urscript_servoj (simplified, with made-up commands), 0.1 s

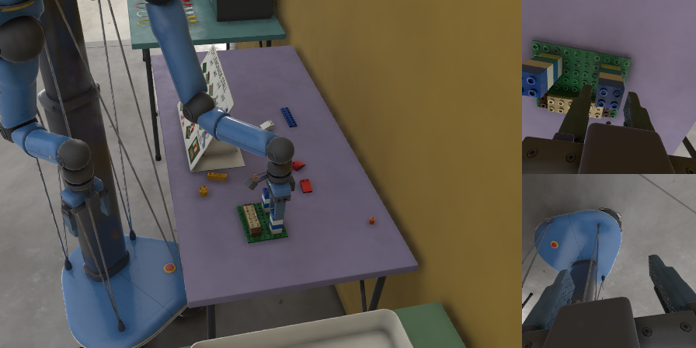R joints 6 -32 143 0 -111 -6, 229 -231 929, 0 0 -100, 0 -100 0, 94. L joints -3 17 82 0 -98 55, 542 191 854, 1 0 -100, 79 -61 1, 42. Torso joints 737. Base. Camera 1178 -771 1969, -45 62 -65, 79 62 4
right: servoj([0.1002, -0.5556, 2.4925, -0.0002, -1.9370, -0.1002])
right: rq_move(0)
left: servoj([-0.0551, 0.2944, 1.4308, -0.0053, -1.7149, 0.9669])
left: rq_move(142)
set_torso([0.737])
set_base([0.000, 0.000, 0.0000])

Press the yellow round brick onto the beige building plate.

right: servoj([0.0999, -0.5574, 2.4934, -0.0002, -1.9357, -0.0999])
left: servoj([-0.0570, 0.2578, 1.5315, -0.0035, -1.7840, 0.9644])
left: rq_move(121)
set_base([0.000, 0.000, 0.0001])
